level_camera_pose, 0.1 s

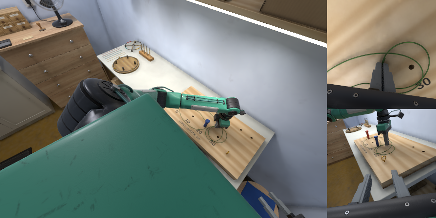R 417 628 -5, -30 28 91, 95 0 31, 41. L 333 720 368, 0 100 1, -10 1 -100, 2. Base. Camera 780, 0 82 57, 100 0 0
R604657249470528591595500531041 L583680342500600501490501400002 B500500500

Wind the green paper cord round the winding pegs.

L576678336500600501490501400000
